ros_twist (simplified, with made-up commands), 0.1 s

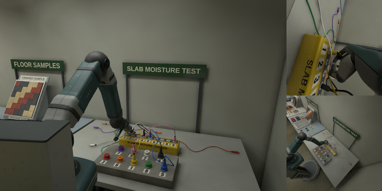R 658 -158 76, 42 -64 -64, 85 53 3, 2, tips 16 35 107, 18 58 110, 6 46 62. Base. Camera -420 -315 597, 96 9 -25, 9 -100 0

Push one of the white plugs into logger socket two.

twist: {linear: {x: -0.006, y: 0.007, z: -0.004}, angular: {x: 0.17, y: 0.08, z: -0.08}}
gripper: {position: 0.000}
thumb: {thumb_x: 0.000, thumb_y: 0.000, thumb_z: 0.000}
index: {index_x: 0.000, index_y: 0.000, index_z: 0.000}
middle: {middle_x: 0.000, middle_y: 0.000, middle_z: 0.000}
cmd_vel: {linear: {x: 0.000, y: 0.000}, angular: {z: 0.00}}
